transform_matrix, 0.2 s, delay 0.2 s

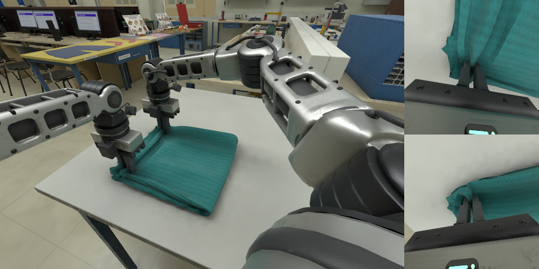R 556 -299 821, 1 1 -100, -90 -44 -1, 7. L 473 -130 821, 0 0 -100, -90 -44 0, 9. Base. Head -43 37. Camera 102 -59 1176, 58 -55 -60, -68 -73 0
right matrix: 0.444 -0.896 0.006 0.556 -0.896 -0.444 0.005 -0.299 -0.002 -0.007 -1.000 0.821; gripper: 0.007
left matrix: 0.443 -0.897 0.003 0.473 -0.897 -0.443 -0.002 -0.130 0.003 -0.001 -1.000 0.821; gripper: 0.009
base: 0.000 0.000 0.000
head: -0.752 0.648

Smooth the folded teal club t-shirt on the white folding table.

right matrix: 0.443 -0.896 0.000 0.555 -0.896 -0.443 0.005 -0.300 -0.005 -0.002 -1.000 0.821; gripper: 0.004
left matrix: 0.443 -0.897 -0.002 0.473 -0.897 -0.443 -0.001 -0.131 0.000 0.002 -1.000 0.821; gripper: 0.006
